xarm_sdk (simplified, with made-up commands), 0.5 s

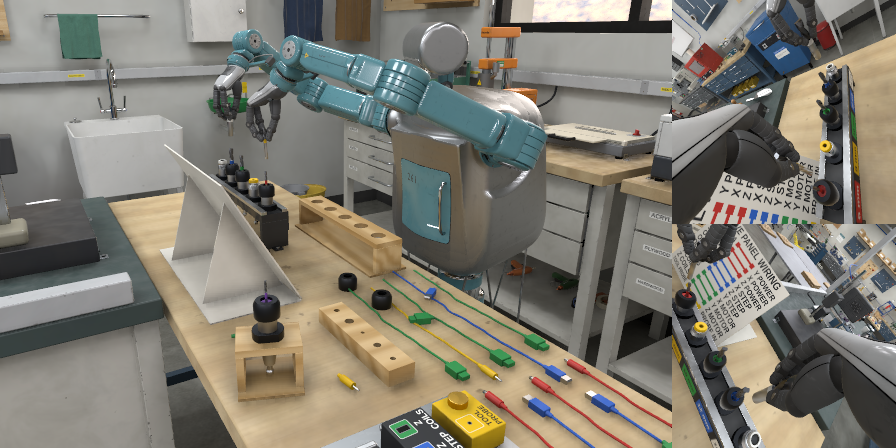R 505 -444 293, 0 0 -100, 91 42 0, 7, tips 16 34 124, 23 54 125, 7 58 126. L 505 -186 276, -1 0 -100, -64 77 0, 0, tips 15 -40 124, 24 -51 125, 7 -55 125. Base. Camera 1016 1057 521, -47 -82 -34, -87 50 0
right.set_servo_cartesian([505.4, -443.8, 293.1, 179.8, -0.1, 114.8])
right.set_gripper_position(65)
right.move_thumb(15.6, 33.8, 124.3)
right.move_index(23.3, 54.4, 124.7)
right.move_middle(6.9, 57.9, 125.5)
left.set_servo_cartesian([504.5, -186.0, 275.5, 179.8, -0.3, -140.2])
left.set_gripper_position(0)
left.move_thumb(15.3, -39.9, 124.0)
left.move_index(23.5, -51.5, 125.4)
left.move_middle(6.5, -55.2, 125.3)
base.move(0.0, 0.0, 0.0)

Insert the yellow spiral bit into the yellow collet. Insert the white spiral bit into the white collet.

right.set_servo_cartesian([505.0, -442.3, 294.4, 179.8, 0.0, 114.9])
right.set_gripper_position(0)
right.move_thumb(15.1, 44.3, 121.3)
right.move_index(22.7, 52.0, 123.8)
right.move_middle(6.1, 50.6, 122.2)
left.set_servo_cartesian([504.3, -184.4, 276.2, 179.8, -0.3, -140.2])
left.move_thumb(16.0, -43.5, 123.1)
left.move_index(22.8, -49.2, 124.6)
left.move_middle(6.4, -53.2, 124.5)
base.move(11.0, -64.8, -0.1)
